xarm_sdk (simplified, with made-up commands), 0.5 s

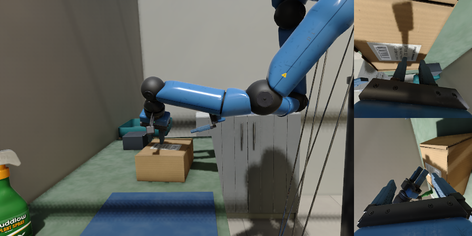R 500 -45 182, 97 3 -24, -24 15 -96, 94. L 625 -8 115, 10 -55 -83, 97 -14 21, 33. Base. Camera 478 854 329, 8 -98 -16, -100 -7 -6
right.set_servo_cartesian([500.1, -45.5, 181.7, -103.9, 8.5, -90.4])
right.set_gripper_position(850)
left.set_servo_cartesian([625.4, -7.8, 115.2, 166.0, 30.9, 74.3])
left.set_gripper_position(298)
base.move(0.0, 0.0, 0.0)

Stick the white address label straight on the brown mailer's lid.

right.set_servo_cartesian([498.7, -45.2, 182.4, -103.8, 8.5, -90.4])
left.set_servo_cartesian([608.4, -5.7, 101.4, 165.9, 31.0, 74.1])
base.move(-0.4, 0.1, 0.0)
